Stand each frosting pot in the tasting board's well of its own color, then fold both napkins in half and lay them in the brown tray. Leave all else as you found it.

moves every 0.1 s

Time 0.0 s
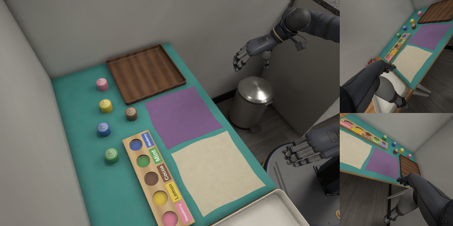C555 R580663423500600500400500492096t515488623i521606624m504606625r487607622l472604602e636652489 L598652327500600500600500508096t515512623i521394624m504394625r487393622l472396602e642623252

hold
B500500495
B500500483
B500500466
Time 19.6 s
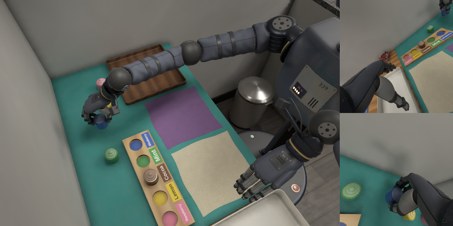C555 R436681372500600499401500488042t515518624i521575625m504575625r488569622l473571610e518651429 L558652308500600500588500548096t515512623i521394624m504394625r487393622l472396602e628623258

R538480482500488500500e499503518
R547493477501486500500e502509520
R549499477500485500500
R548503476500485499500
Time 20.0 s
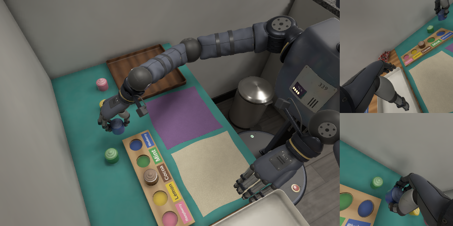C555 R456678362499600500405499468042t515518624i521575625m504575625r488569622l473571610e519654436 L558652308500600500588500548096t515512623i521394624m504394625r487393622l472396602e628623258

R544507478500486499500
R532519484500490499500
R518529492500494499500
R507531497
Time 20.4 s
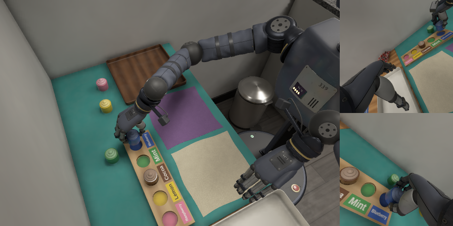C555 R467687356500600500410500456042t515518624i521575625m504575625r488569622l473571610e521660438 L558652308500600500588500548096t515512623i521394624m504394625r487393622l472396602e628623258

R502525499
R500514500
R500504500
hold
hold
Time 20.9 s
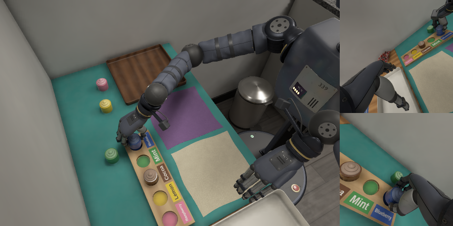C555 R467692356500600500410500456042t515518624i521575625m504575625r488569622l473571610e522663439 L558652308500600500588500548096t515512623i521394624m504394625r487393622l472396602e628623258

hold
R501501500
R502502500
R502504500
R501505500
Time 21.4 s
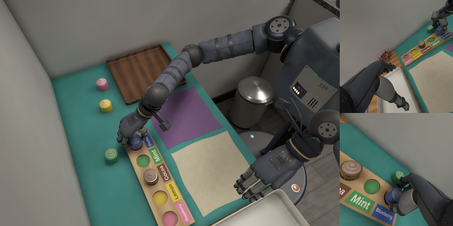C555 R468694356500600500410500456042t515518624i521575625m504575625r488569622l473571610e522664439 L558652308500600500588500548096t515512623i521394624m504394625r487393622l472396602e628623258

R500506500
R500505500
R500505500
R500505500
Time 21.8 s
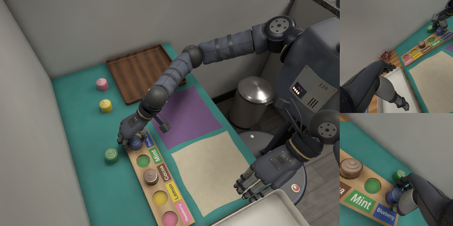C555 R468696356500600500410500456042t515518624i521575625m504575625r488569622l473571610e523665439 L558652308500600500588500548096t515512623i521394624m504394625r487393622l472396602e628623258

R500504500
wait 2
R501501500t501509499i500495499m500497500
Rt500503500i500498500m500499500
Rt500499500i500501500m500501500r500501500l500501500
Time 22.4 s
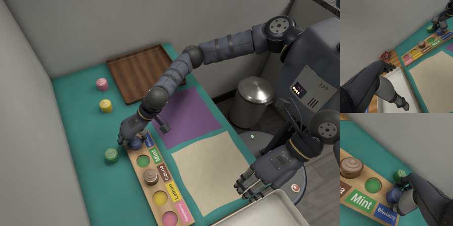C555 R468697356500600500410500456044t515517624i521576626m504576626r488569622l473571610e523666439 L558652308500600500588500548096t515512623i521394624m504394625r487393622l472396602e628623258

Rt500498500i500502500m500502500r500503500l500503500
Rt500497500i500503500m500503500r500504500l500504500
Rt500496500i500504500m500504500r500505500l500505500
Rt500495500i500505500m500505500r500512500l501508500
Rr500510500l500508500
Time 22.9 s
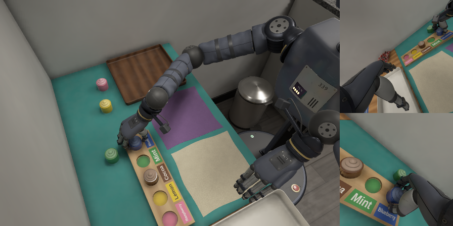C555 R468697356500600500410500456052t515513624i521580626m504580626r487576622l473577610e523666439 L558652308500600500588500548096t515512623i521394624m504394625r487393622l472396602e628623258

Rl500507500
Rl499504499
hold
hold
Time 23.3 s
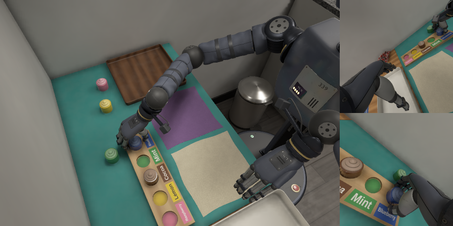C555 R468697356500600500410500456056t515511624i521582626m504582625r487583622l472584609e523666439 L558652308500600500588500548096t515512623i521394624m504394625r487393622l472396602e628623258

Rl500501500
hold
hold
R500486500
R499471501e494485500
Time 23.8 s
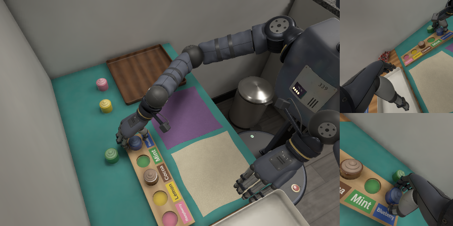C555 R468693356500600500410500456056t515511624i521582626m504582625r487583622l472585609e523665439 L558652308500600500588500548096t515512623i521394624m504394625r487393622l472396602e628623258

R498457503500501500500
R494455508500503500500i500501500m500501500
R483467521500507500500
R472485535500511500500r500501500l500501500
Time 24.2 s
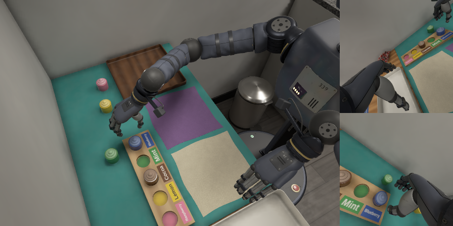C555 R463678363500600500407500462057t515511624i521583626m504583625r487583622l472585609e520657440 L558652308500600500588500548096t515512623i521394624m504394625r487393622l472396602e628623258

R467497542500513500500
R466499543500514500500t500499500i500501500m500501500
R466500542500515500500e500492513
R466499542500514500500r500501500
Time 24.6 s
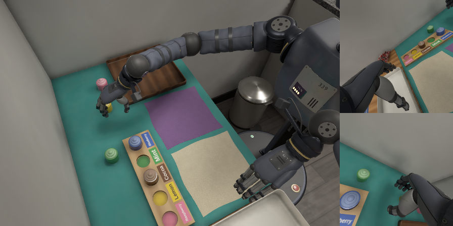C555 R448678381500600499402500483058t515510624i521583625m504583625r487584622l472586609e520654446 L558652308500600500588500548096t515512623i521394624m504394625r487393622l472396602e628623258

R466499542500514501500
R467502542501514501500t500499500i500501500m500501500l500501500
R469508539501513500500
R473515534500511500500
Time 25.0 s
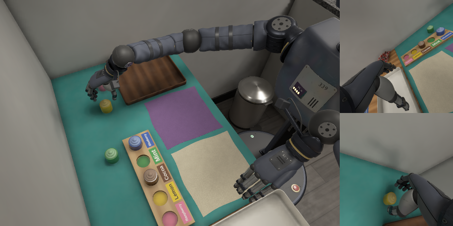C555 R436679396501600500400501500060t515510624i521584626m504584625r487584622l472587609e519652448 L558652308500600500588500548096t515512623i521394624m504394625r487393622l472396602e628623258

R483521521500508501500
R493522509
R499514502
R500505500
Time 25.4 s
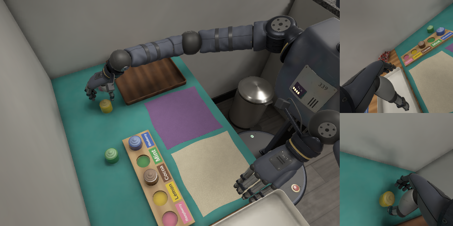C555 R431687402500600500400500507060t515510624i521584625m504584625r487584622l472587609e520654448 L558652308500600500588500548096t515512623i521394624m504394625r487393622l472396602e628623258

hold
hold
hold
hold
R500509500
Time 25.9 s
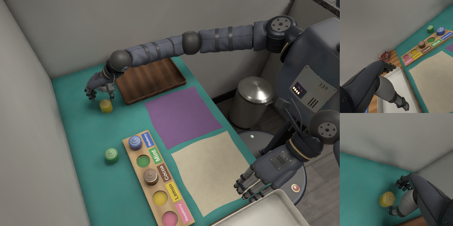C555 R431687402500600500400500507060t515510624i521584625m504584625r487584622l472587609e520654448 L558652308500600500588500548096t515512623i521394624m504394625r487393622l472396602e628623258

R500518500
R501522500
R500520500
R500518500
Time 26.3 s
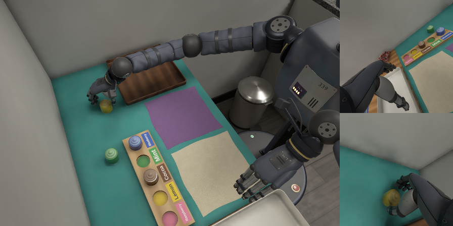C555 R431696402500600500400500507060t515510624i521584625m504584625r487584622l472587609e521658448 L558652308500600500588500548096t515512623i521394624m504394625r487393622l472396602e628623258

R500515500
R500508500
R501503500
hold
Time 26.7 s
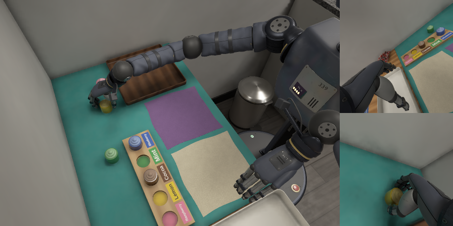C555 R431699402500600500400500507060t515510624i521584625m504584625r487584622l472587609e522659447 L558652308500600500588500548096t515512623i521394624m504394625r487393622l472396602e628623258

Rt500504500i500496500m500496500r500496500l501495500
Rt500512500i500488500m500488500r500488500l501487500
Rm500488500r500488500
Rt500511500i500489500m500489500r500493500l500495500
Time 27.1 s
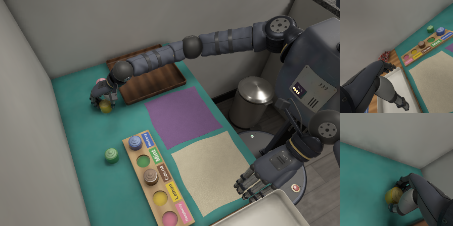C555 R431699402500600500400500507043t515517625i521575626m504575626r487573622l473575609e522660448 L558652308500600500588500548096t515512623i521394624m504394625r487393622l472396602e628623258

Rt501500500i499501500m500502500l500499500
Rt501505499i499500499m501502499
Rt501510498i499498499
Rt500509498m500499499
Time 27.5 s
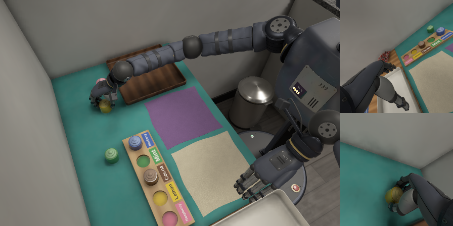C555 R431699402500600500400500507043t515519624i521576625m504577625r487573622l473575609e522660448 L558652308500600500588500548096t515512623i521394624m504394625r487393622l472396602e628623258

Rt500510498i500491499m500494499r500496500l500496500
hold
hold
R500485500t500510499i500493499e497492501
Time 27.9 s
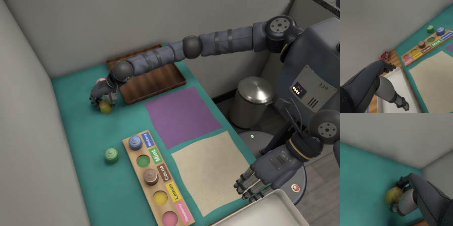C555 R431699402500600500400500507042t515518624i521575625m504575625r487569622l473572609e522660448 L558652308500600500588500548096t515512623i521394624m504394625r487393622l472396602e628623258

R500470500t500511499e494484501
R500455500
R503451496
R511458483500497500500
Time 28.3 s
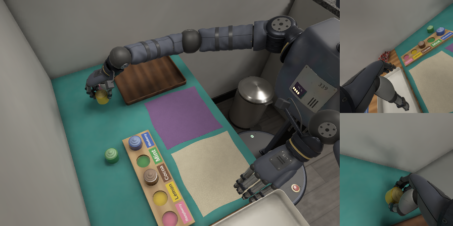C555 R432681401499600500400499507042t514518624i521575625m504575625r487569622l473571609e520652448 L558652308500600500588500548096t515512623i521394624m504394625r487393622l472396602e628623258

R520472469500495499500
R526486459500493499500
R529495455500493500500
R530500454500493500500
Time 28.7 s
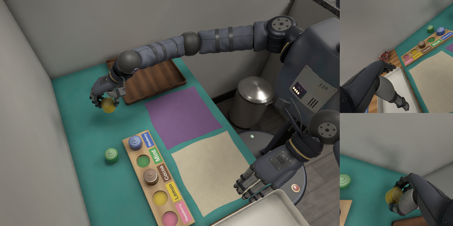C555 R443676383500600500400500497042t514518624i521575625m504575625r487569622l473571609e519652443 L558652308500600500588500548096t515512623i521394624m504394625r487393622l472396602e628623258

R529500454500493500500e499502483
R529500454500492500500e499501481
R530499454500492500500e500502479
R530500454500493500500e501503476
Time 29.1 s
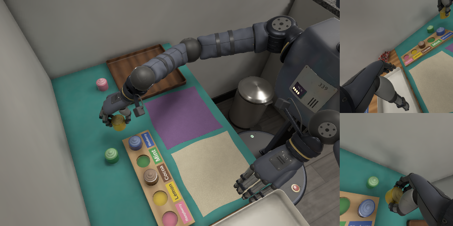C555 R456676363499600500401499486042t514518624i521575625m504575625r487569622l473571609e519653435 L558652308500600500588500548096t515512623i521394624m504394625r487393622l472396602e628623258

R530500454500493499500e501500474
R530499454500492499500
R529499454500492500500
R529499454500493500500
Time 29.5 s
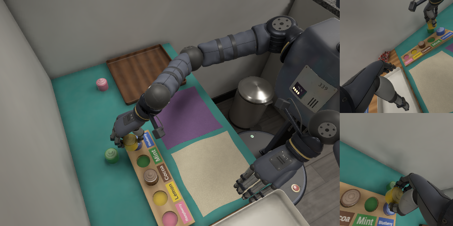C555 R468676344500600500403500475042t514518624i521575625m504575625r487569622l473571609e520653423 L558652308500600500588500548096t515512623i521394624m504394625r487393622l472396602e628623258

R530499454499493500500
R530499454499493500500
R529500455500493500500
R529500454500492500500
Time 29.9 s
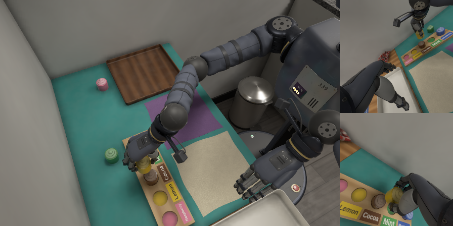C555 R481676324500600500406500465042t514518624i521575625m504575625r487569622l473571609e523653409 L558652308500600500588500548096t515512623i521394624m504394625r487393622l472396602e628623258

R529501455500492500500e511493467
R527506459500493500500
R522514466499495500500
R514525479499497500500
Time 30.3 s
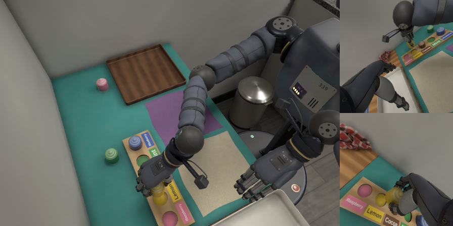C555 R491680307500600500410500456042t514518624i521575625m504575625r487569622l473571609e528652396 L558652308500600500588500548096t515512623i521394624m504394625r487393622l472396602e628623258

R506531492
R500530499
R500524501
R500513501
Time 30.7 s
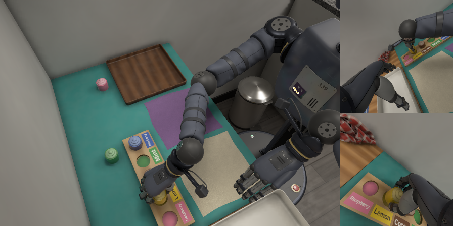C555 R492692307500600500410500456042t514518624i521575625m504575625r487569622l473571609e530658396 L558652308500600500588500548096t515512623i521394624m504394625r487393622l472396602e628623258

R500504500
hold
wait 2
R501500501
R502502501t502511498m500497499
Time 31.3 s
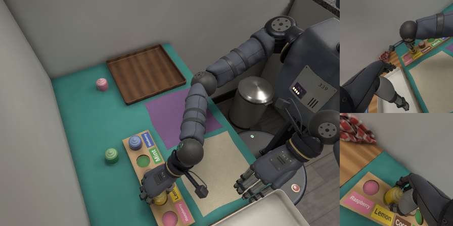C555 R492692307500600499410500456042t514518624i521575625m504575625r487569622l473571609e530659396 L558652308500600500588500548096t515512623i521394624m504394625r487393622l472396602e628623258

R502505501
R501505501
R501505501
R500505500
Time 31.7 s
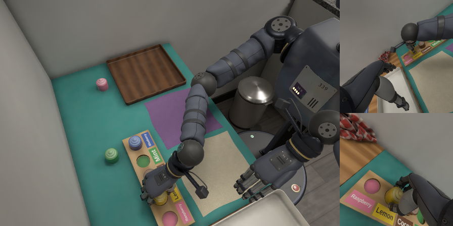C555 R493695307500600499410500456042t516518624i521575625m504575625r487569622l473571609e531660397 L558652308500600500588500548096t515512623i521394624m504394625r487393622l472396602e628623258

R500506500
R500505500
R500504500
hold
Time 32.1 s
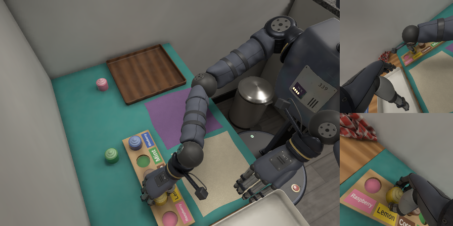C555 R492697307500600499410500456042t516518624i521575625m504575625r487569622l473571609e531661397 L558652308500600500588500548096t515512623i521394624m504394625r487393622l472396602e628623258

Rt500511498
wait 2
Rt500506500i500497500m500498500
Rt501500500i500500501m500499500
Rt500499500i500502500m500502500r500502500l500502500
Rt500497500i500503500m500503500r500503500l500503500
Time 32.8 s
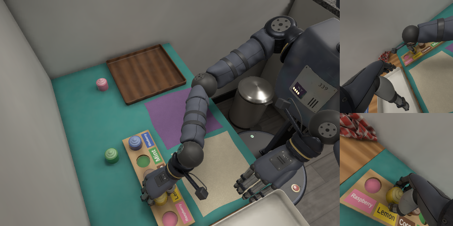C555 R493697307500600499410500456045t515516624i521576626m504576625r487570622l473572609e531662397 L558652308500600500588500548096t515512623i521394624m504394625r487393622l472396602e628623258

Rt500496500i500504499m500504500r500505500l500505500
Rt500494500i500506500m500505500r500510500l500510500
Rt500496500i500504500r500511500
hold
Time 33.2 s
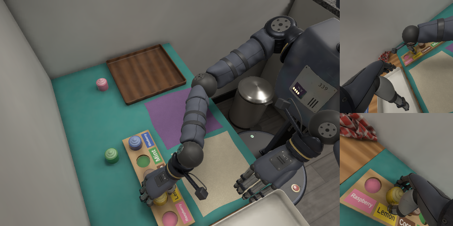C555 R493697307500600499410500456056t515511624i521582626m504582625r487581622l473582609e531662397 L558652308500600500588500548096t515512623i521394624m504394625r487393622l472396602e628623258

Rl500504500
hold
hold
hold
R501486500
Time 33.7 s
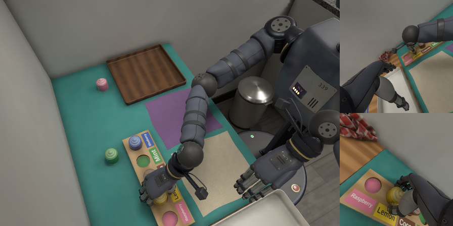C555 R493697307500600500410500456056t515511624i522582626m504582625r487583622l473585609e531662397 L558652308500600500588500548096t515512623i521394624m504394625r487393622l472396602e628623258

R500471501e494483499
R497457503
R491454507501501500500m500501500
R478467518501503500500
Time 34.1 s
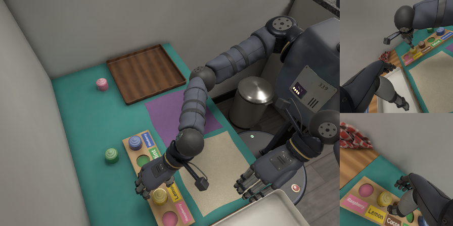C555 R490679309500600500410500457056t515511624i522582626m504582625r487583622l473585609e528653396 L558652308500600500588500548096t515512623i521394624m504394625r487393622l472396602e628623258

R465486529500504500500t500499500i499501500r500501500
R458497535500505500500
R457500535500505500500m500501500l500501500
R457500534500505500500i500501500
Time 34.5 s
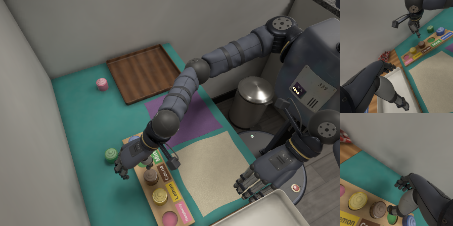C555 R472678323500600500407500463058t515510624i521583626m504583625r487584622l473586609e524651404 L558652308500600500588500548096t515512623i521394624m504394625r487393622l472396602e628623258

R458500534500505500500r500501500
R458499535500505500500e493492517
R458501535500505501500t500499500i500501500m500501500e493491514
R460507533500505501500
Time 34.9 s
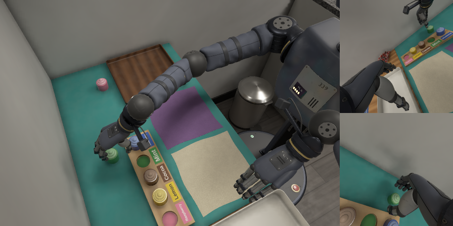C555 R454678338500600500405500470059t515510624i521584626m504584625r487584622l473586609e521648411 L558652308500600500588500548096t515512623i521394624m504394625r487393622l472396602e628623258

R465516528500504500500
R478521517500503500500
R491522508
R498515502
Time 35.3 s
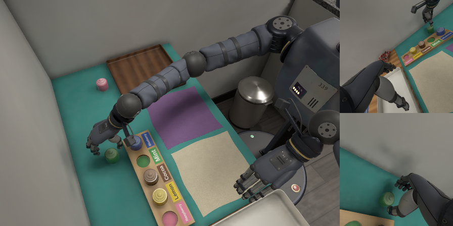C555 R446687345500600500404500473060t515509624i521584626m504584625r487584622l473586609e521650412 L558652308500600500588500548096t515512623i521394624m504394625r487393622l472396602e628623258

hold
hold
hold
hold
R500509500
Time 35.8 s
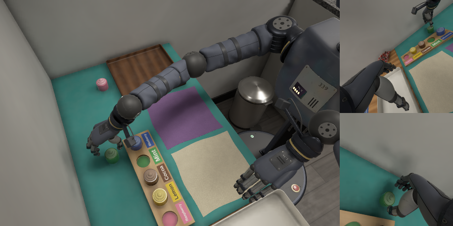C555 R446687344500600500404500474060t515509624i521584626m504584625r487584622l473586609e521651412 L558652308500600500588500548096t515512623i521394624m504394625r487393622l472396602e628623258

R500518500
R500522500
R500520500
R501518500
